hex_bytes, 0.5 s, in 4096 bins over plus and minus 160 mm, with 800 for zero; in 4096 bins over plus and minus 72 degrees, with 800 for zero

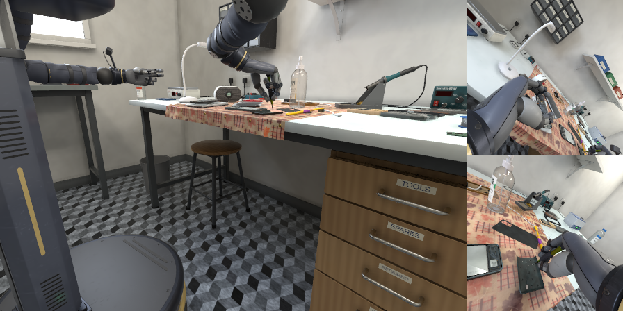R 118 39 784, 32 94 15, 94 -33 9, 3, tips 15 37 124, 24 58 126, 6 53 125, -10 41 62, -22 40 56. L -337 -48 1104, 95 0 -33, -33 0 -95, 35, tips 15 -22 124, 24 -72 125, 6 -72 125, -10 -40 66, -22 -39 59. Base. Camera 856, 0 29 96, 100 0 0

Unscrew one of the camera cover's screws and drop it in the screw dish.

8077FC8508397D47FAFFF7FF7D580580581A80C7FF8138008017F4807808800802800800800800800800A3C800800800800800800800800800800800800800800800800800800
